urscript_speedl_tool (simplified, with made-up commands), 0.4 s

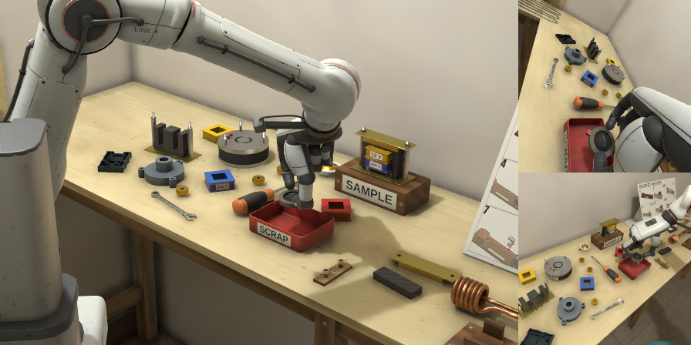R 70 726 1404, 1 100 1, -20 -1 98, 28, tips 23 33 157, 23 100 157, 9 64 89, -14 61 80, -31 59 72. Base. Camera 799, 0 43 90, 100 -1 0

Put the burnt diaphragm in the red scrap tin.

speedl(in_tool([-0.005, 0.019, 0.023, 0.00, 0.00, 0.00]), a=5)
rq_move(231)
set_thumb([0.000, 0.000, 0.000])
set_index([0.000, 0.000, 0.000])
set_middle([0.000, 0.000, 0.000])
set_ring([0.000, 0.000, 0.000])
set_little([0.000, 0.000, 0.000])
set_base([0.000, 0.000, 0.000])
